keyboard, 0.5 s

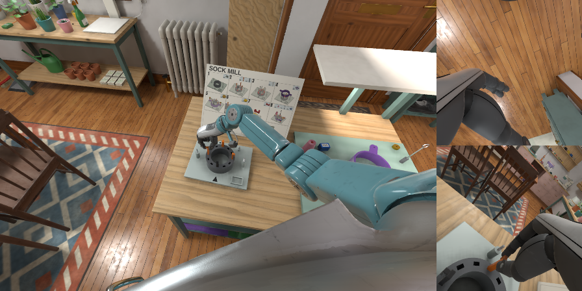R -45 619 443, -4 100 0, -97 -4 23, 1, tips 15 35 124, 16 57 126, 7 45 63. L -254 787 -476, 15 25 -96, 18 -96 -22, 96, tips 15 12 123, 21 -106 124, 4 -106 125. Base. Head -21 54. Camera 1505, 0 81 59, 100 0 0

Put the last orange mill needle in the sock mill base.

R> f11 x1
